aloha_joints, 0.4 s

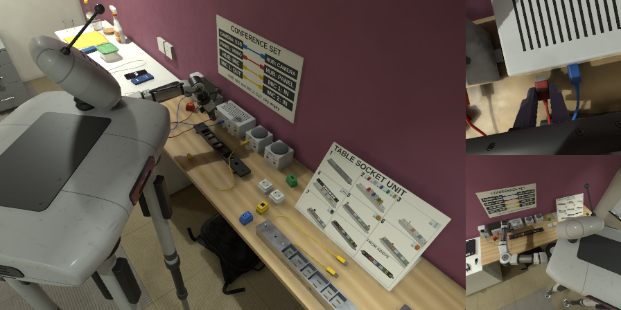R joints -33 89 86 92 -85 -75 -15, 831 -171 42, 23 -23 -94, -69 -73 1, 19. Torso joints 554. Base. Camera -460 -492 1007, 72 12 -68, 16 -99 0
[-0.581, 1.552, 1.506, 1.598, -1.475, -1.309, -0.267, 0.17, 0.554, 0.000, 0.000, 0.000]

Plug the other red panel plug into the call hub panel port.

[-0.550, 1.550, 1.504, 1.558, -1.472, -1.309, -0.256, 0.00, 0.554, 0.000, 0.000, 0.000]
